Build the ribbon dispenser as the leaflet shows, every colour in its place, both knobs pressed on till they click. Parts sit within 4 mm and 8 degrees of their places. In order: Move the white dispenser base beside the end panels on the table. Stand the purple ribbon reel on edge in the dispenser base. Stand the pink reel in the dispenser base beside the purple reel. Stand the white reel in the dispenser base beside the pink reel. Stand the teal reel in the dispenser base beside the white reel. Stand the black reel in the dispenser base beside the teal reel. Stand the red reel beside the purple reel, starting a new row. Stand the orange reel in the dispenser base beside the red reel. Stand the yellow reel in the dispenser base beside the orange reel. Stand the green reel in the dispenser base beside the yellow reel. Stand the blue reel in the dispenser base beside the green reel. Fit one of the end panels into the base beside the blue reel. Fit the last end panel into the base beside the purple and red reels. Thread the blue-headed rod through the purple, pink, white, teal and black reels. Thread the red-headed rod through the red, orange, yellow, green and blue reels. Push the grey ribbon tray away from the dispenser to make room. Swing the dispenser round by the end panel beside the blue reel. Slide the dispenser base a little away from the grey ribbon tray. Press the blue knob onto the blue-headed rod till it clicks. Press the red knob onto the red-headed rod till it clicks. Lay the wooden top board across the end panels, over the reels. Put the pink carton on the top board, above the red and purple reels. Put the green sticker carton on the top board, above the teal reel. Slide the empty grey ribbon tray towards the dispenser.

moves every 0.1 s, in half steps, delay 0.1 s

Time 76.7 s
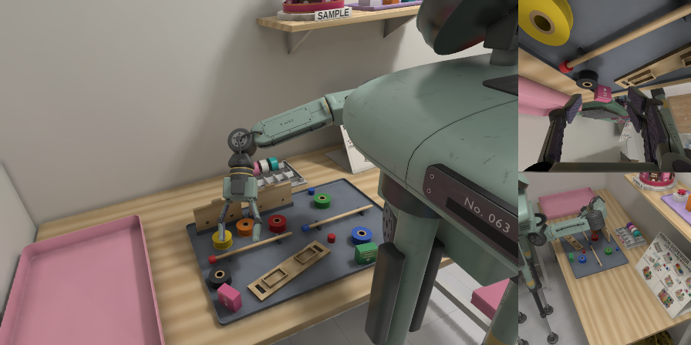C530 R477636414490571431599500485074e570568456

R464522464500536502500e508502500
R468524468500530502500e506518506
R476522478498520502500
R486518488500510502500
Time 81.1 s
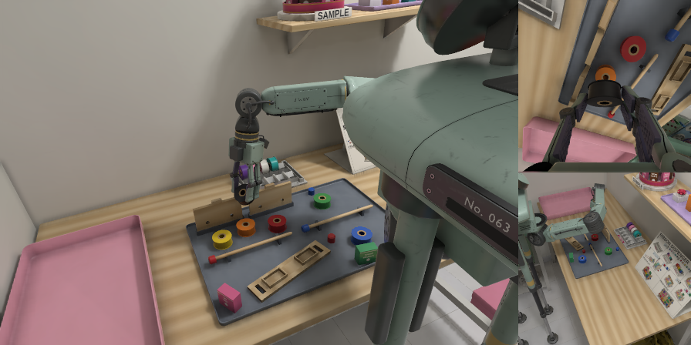C530 R481623452488598486574500433055e580566455

R535478606528516472500e470478496
R535490606526516470500e464470492
R535502604526516470500
R533510606524516470500
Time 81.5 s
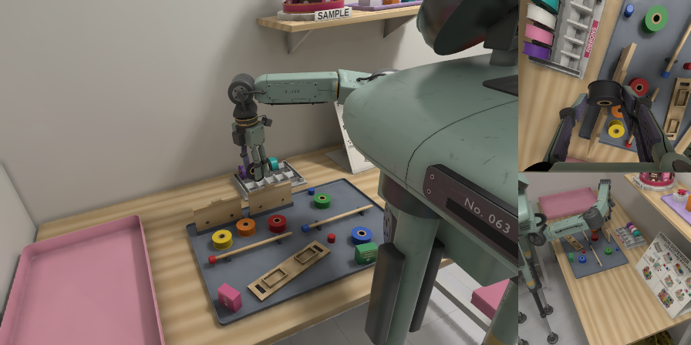C530 R489620474507600505565499424055e574563454

R533514606524516470500
R535516604522516470500
R535516602522516470500
R535516604522516468500
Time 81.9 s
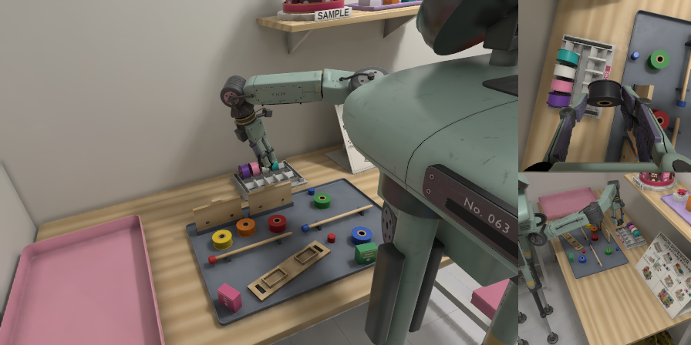C530 R496622496529594518556499417055e564561454

R535518606522516466500
R533518604520514466500
R533518604518514466500
R527522586516512472500
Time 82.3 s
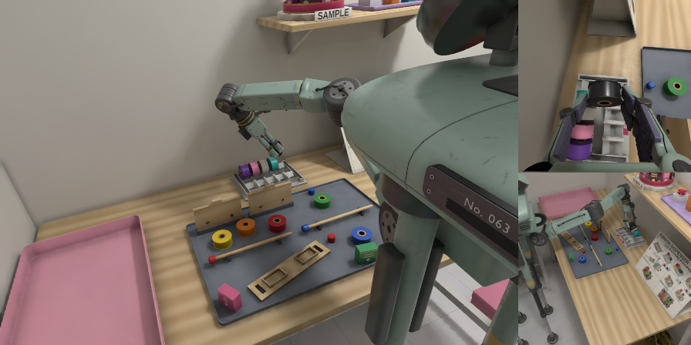C530 R503625518552581525545499411055e549567454

R523528568512510476500
R513528542508504484500
R504524518506500492500
R500514506
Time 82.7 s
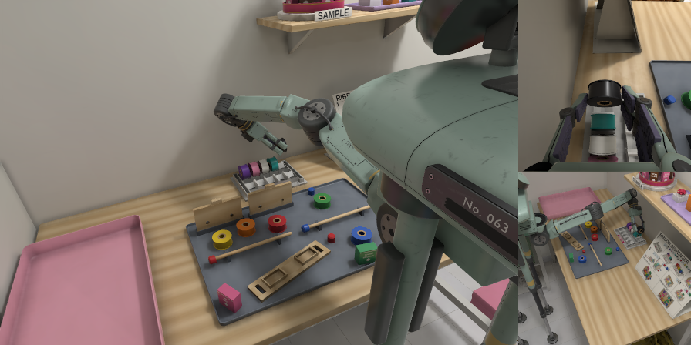C530 R507630530565571527539500408055e534578453

hold
hold
R500500500
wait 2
R500512500
R500524500
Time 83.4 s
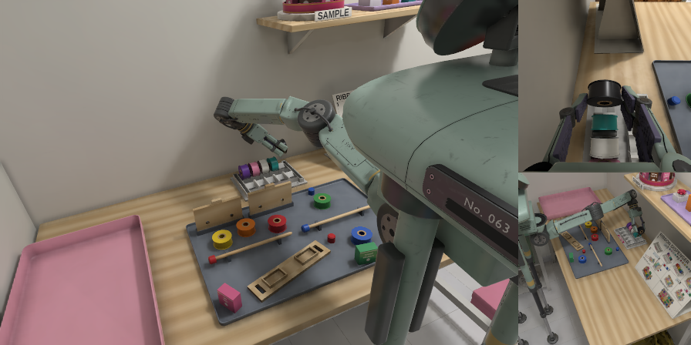C530 R507632531565571528539500408055e534579453

R500542500498500500500
R500554500
R500556500
R500546500
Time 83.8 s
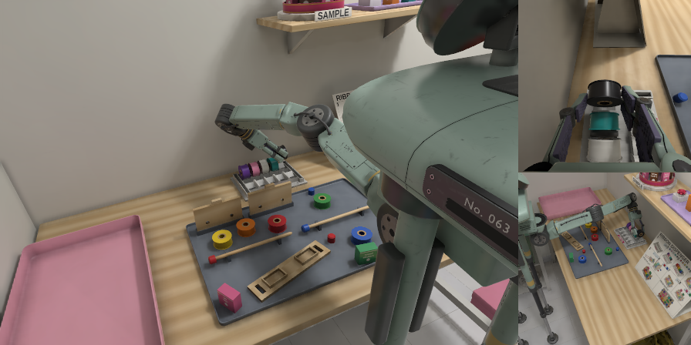C530 R507640531565571527539500408055e533584454

R500532500
R500518500500502500510
R500508500500502500508
hold
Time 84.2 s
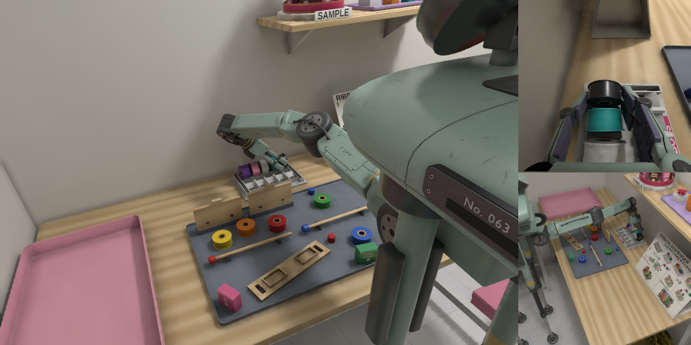C530 R507647531565571527539500408055e533587454

hold
hold
hold
R500486500
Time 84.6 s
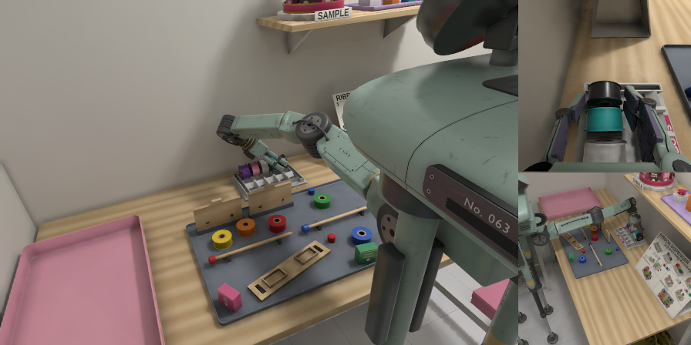C530 R507647531565571527538500408063e533588454

R500472500
R500454494498500504500
R500444488496498508511
R500446474494498516500
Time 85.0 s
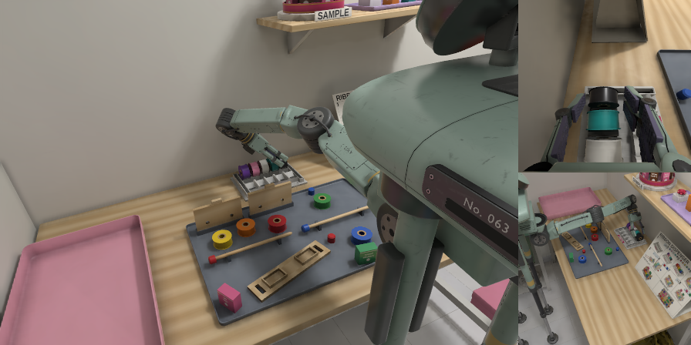C530 R507640530564572526539500408063e534584454

R501462456490498524500e572434507
R501478444486496530500e588440507
R501484436484496534500
R501488432482496536500
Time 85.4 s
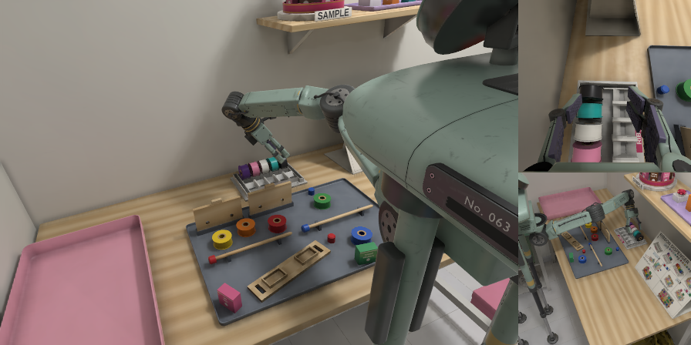C530 R507633520549584522542500409074e548572456

R501488430481496538500
R501490432482496536500
R501490432482496536500
R499490432480496536500
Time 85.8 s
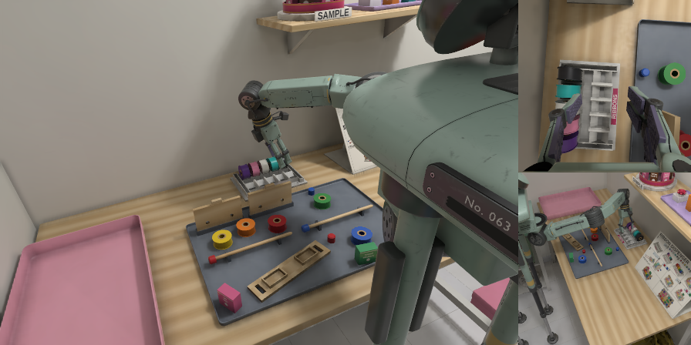C530 R507630506526596513545500411074e569565455

R499488432479496538500
R499488430479496538500
R501490432480496536500
R499490432478496536500
